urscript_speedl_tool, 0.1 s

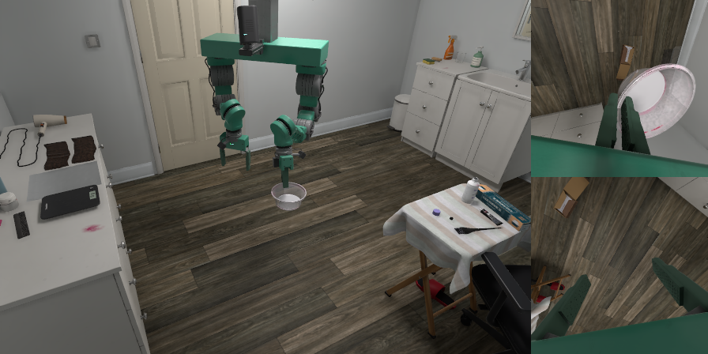R -129 755 1251, 0 100 0, -94 0 34, 104. L 79 784 1117, 5 95 -31, 17 -31 -94, 9. Base. Camera 1704, 0 55 84, 100 0 0

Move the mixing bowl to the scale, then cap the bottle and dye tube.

speedl(in_tool([0.000, 0.000, 0.000, 0.00, 0.00, 0.00]), a=5) # right
rq_move(0) # right
speedl(in_tool([0.000, 0.000, 0.000, 0.00, 0.00, 0.00]), a=5) # left
rq_move(254) # left
set_base([0.051, -0.236, -0.42])
